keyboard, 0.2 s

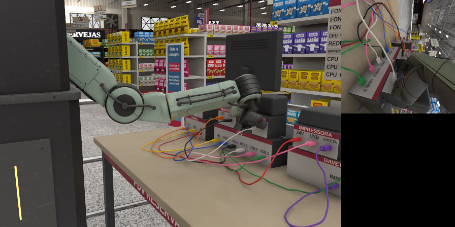R 303 239 1078, 69 60 41, -47 -6 88, 6, tips 23 38 128, 25 71 131, 8 54 76, -13 52 67. Base. Camera 382, 0 18 98, 100 1 0

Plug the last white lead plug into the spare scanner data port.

> a12 r19 s6 z6 thumb 0 -4 0 index -1 5 0 middle 0 -1 6 ring 0 -1 6
